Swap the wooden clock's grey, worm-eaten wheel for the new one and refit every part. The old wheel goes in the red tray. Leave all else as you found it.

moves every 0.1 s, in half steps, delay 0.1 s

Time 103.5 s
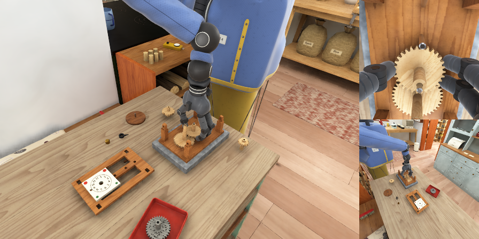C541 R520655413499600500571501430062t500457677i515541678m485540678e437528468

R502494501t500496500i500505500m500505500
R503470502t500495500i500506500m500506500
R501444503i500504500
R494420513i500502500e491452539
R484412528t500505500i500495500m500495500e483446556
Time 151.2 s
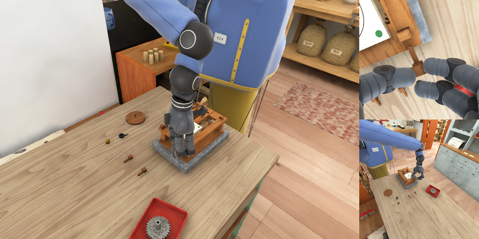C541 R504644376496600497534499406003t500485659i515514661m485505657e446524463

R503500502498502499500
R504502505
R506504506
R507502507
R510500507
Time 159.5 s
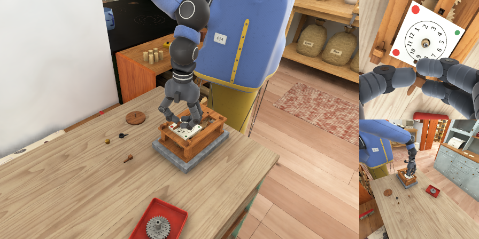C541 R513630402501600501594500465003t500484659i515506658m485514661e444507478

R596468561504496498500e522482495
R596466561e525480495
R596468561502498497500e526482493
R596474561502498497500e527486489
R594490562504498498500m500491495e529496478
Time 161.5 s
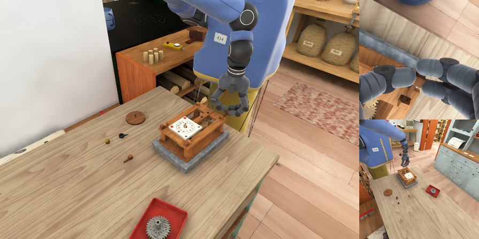C541 R555644428503600503594498467003t500484659i515506658m485514661e460512461

R496500495
R497500493499500502500
R496500492495500504500
R496500492494500506500
R496500495493500507500
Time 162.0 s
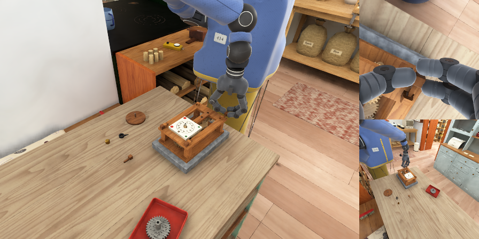C541 R553644426501600501594499467003t500484659i515506658m485514661e460511461

R496502492
R496500492
R502498501
R505500503
hold
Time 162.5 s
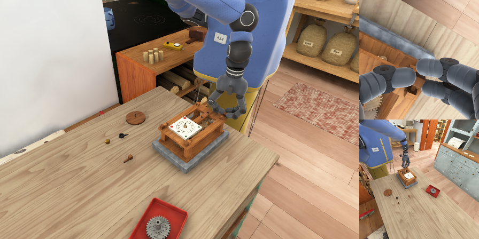C541 R552644425499600499594501467003t500484659i515506658m485514661e461511461

hold
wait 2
R505502503
R514502512
R521500519
R521496519
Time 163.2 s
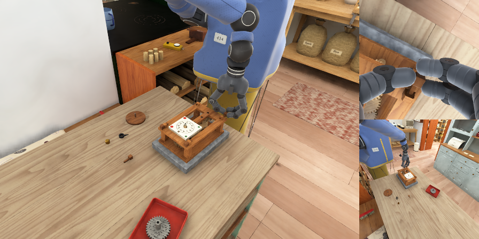C541 R554645428499600499594501467003t500484659i515506658m485514661e463511460

R513492513
R506492506
hold
hold
hold
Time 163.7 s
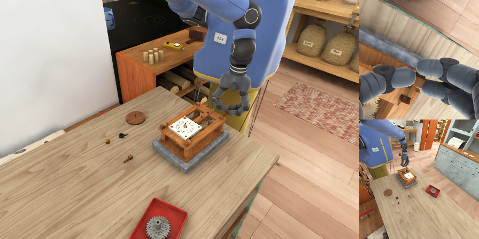C541 R555644429499600499594501467003t500484659i515506658m485514661e463510460

R503486502
R503476502
R502478501504504493500
R501492498506508487500
R499508497505506489500
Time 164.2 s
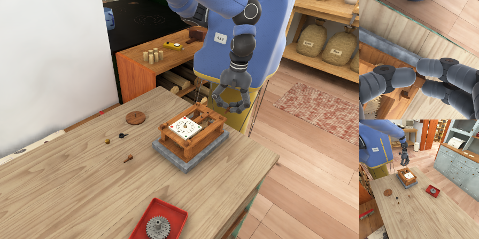C541 R555641429504600501593496464003t500484659i515506658m485514661e458511462

R503518499e486518496
R506514502
hold
hold
hold
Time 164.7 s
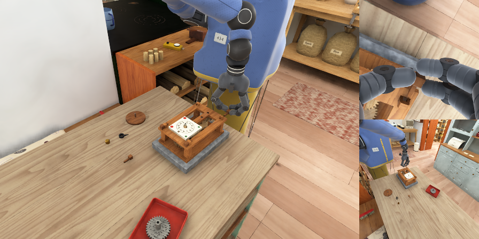C541 R556643429505600502593496464003t500484659i515506658m485514661e457513462

hold
hold
R503500499498502499500
R500502500496504495500
R498502499497504493500
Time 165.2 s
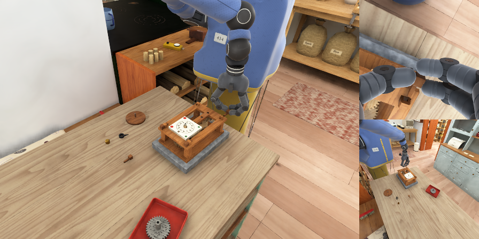C541 R555644429508600500592493462003t500484659i515506658m485514661e455514462

R498502496
R499502494
R499502494
R497500493496500502500
R494500494494500506500
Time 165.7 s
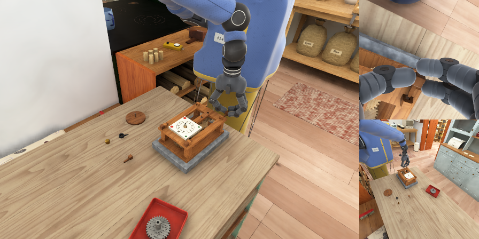C541 R554644427508600499592492462003t500484659i515506658m485514661e453515463

R494500494494500506500
R494500494494500506500
R496500492494500506500
R496500492
R494500491
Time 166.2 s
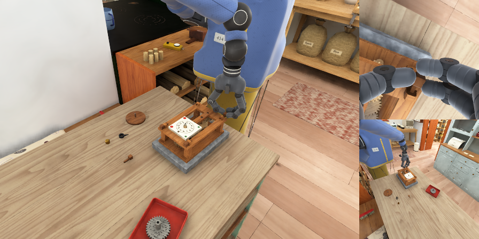C541 R552645425504600495592494462003t500485659i515506658m485514661e455513463

R492498490503500499500
R492498490
R492498490501500498500
R496498492501500498500
R503498502500500500500
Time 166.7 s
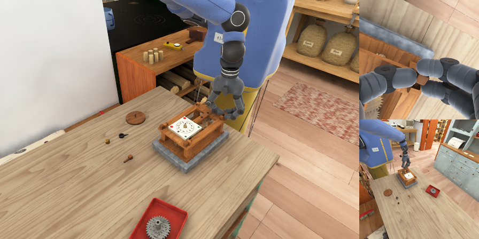C541 R550644423505600496592494462002t500486658i515506657m485513660e453515463

hold
hold
hold
Rt500504499
hold
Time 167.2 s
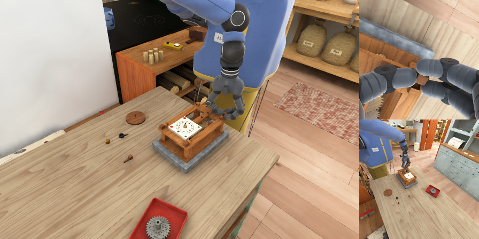C541 R550644424505600496592494462002t500486658i515506657m485513660e454514463

Rt500503499m500493496
R510500507t500502499i500501501
R518500517
R523498523
R525498524
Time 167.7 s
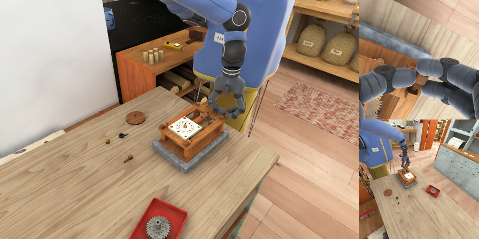C541 R553644427505600496592494462002t500485659i515506658m485513660e455514462

R520496518
R514492512
R507490507
hold
hold
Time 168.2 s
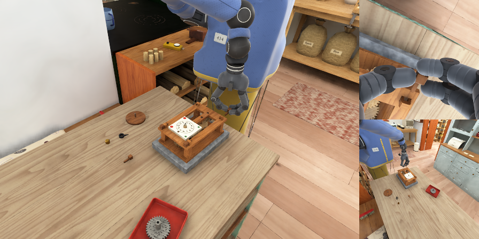C541 R555643429505600496592494462003t500485659i515506658m485513660e456514462

hold
R495476489501500510500
R485458478500500519500e548448507
R467464459500500514500e527460513
R450486441i500499499m500493496e488492514
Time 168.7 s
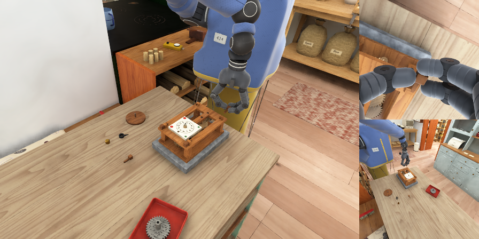C541 R550637423497600496593502462003t500485659i515506658m485513660e462506464

R436498429
R439504433
R459518454t500504499
R480532475498500503500t500504498m500492496
R495532489
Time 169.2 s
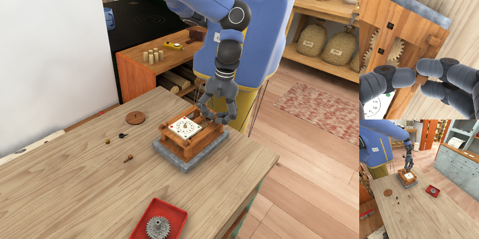C541 R538641410497600497593502462002t500485659i515506658m485513660e456511464

R501522498t500505498i500498499
R502510501
R502504501
hold
hold
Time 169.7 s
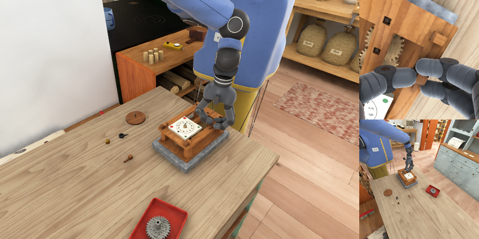C541 R538645410496600496593502462002t500485659i515505657m485513660e456513462

Rt500503499i500499500m500494497
Rt500501500m500498499
Rt500499500i500501500m500501500
Rt500498500i500502500m500502500
Rt500497500i500504500m500503500
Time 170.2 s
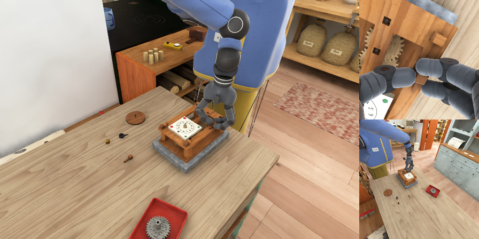C541 R538645410496600496593502462004t500484659i515506658m485515660e456513462

Rt500496500i500505500m500504500
Rt500491499i500514501m500509499
Rt500494500i500512502m500506500
Rt500497500i500510502
hold
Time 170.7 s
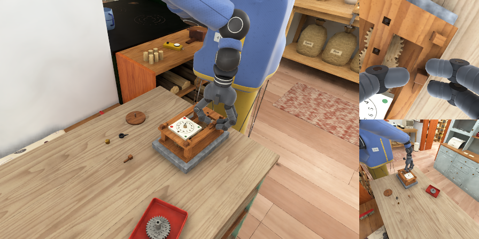C541 R538645410496600496593502462023t500476659i515520659m485522660e456513462

hold
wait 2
Re501498503
R503496502
R505494503504500498500
R507494504505498496500
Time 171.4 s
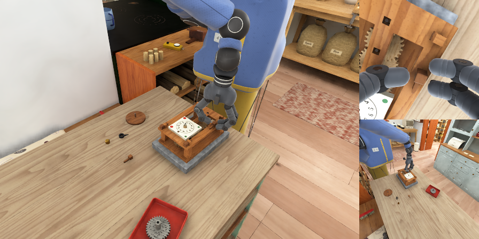C541 R538645410496600496593502462023t500477659i515521660m485522660e456513463

R506496506505498496500
R507496507505498496500
hold
hold
hold
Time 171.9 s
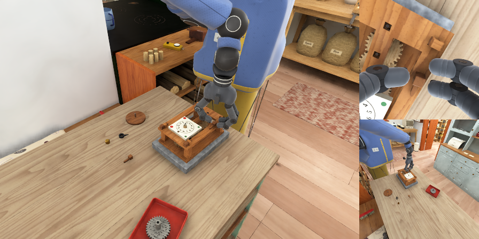C541 R539644411499600500593501463023t500477659i515521660m485522660e455514463

R503500499500488500500
R502500501501478498500t500505500i500496501m500496500
R502498501500482500500t500506500m500495500
Ri500495500m500495500
Rt500504500i500495500m500495500
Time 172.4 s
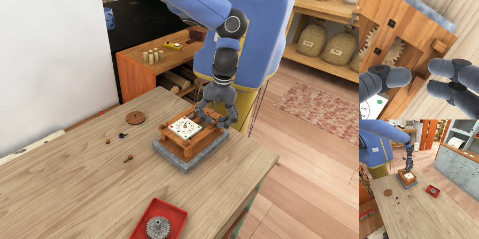C541 R539644411500600500597500474015t500481659i515518660m485519660e455513463

Rt500503500i500495500m500495500
Rt500503500i500495500m500495500
Rt500504500i500495500m500495500
Rt500498500i500495500m500500499
Rt500498499i500495500
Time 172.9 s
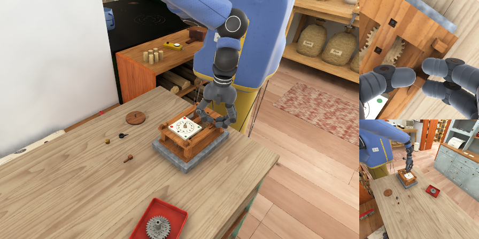C541 R539644411499600500597501474006t500485660i515511660m485514661e455513463

Rt500502498i500499499m500497498
Rt500506497i500499498m500495498
Rt500507497i500498498m500494498
Ri500498498
Rt500506497m500492497
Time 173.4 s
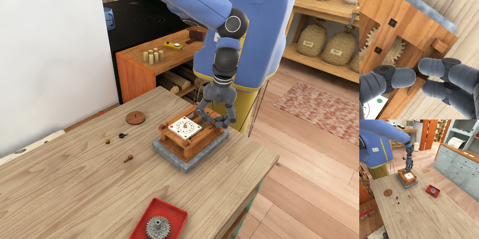C541 R539644411499600500597501474004t500485659i515507658m485515661e455513463

Ri500499499
hold
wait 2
R507476504
R512458510e502476516
R528462530e506476513
